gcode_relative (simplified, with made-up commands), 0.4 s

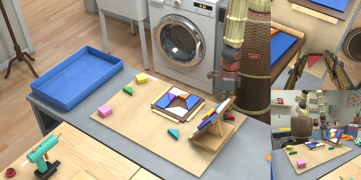R 536 -62 42, 18 2 -98, -98 -10 -18, 55. Camera 1734 113 1194, -68 -35 -64, -37 92 -10

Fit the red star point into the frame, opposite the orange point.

G91 G1 X-7.2 Y-0.7 Z1.2 A-0.7 B6.8 C0.0 S55.2
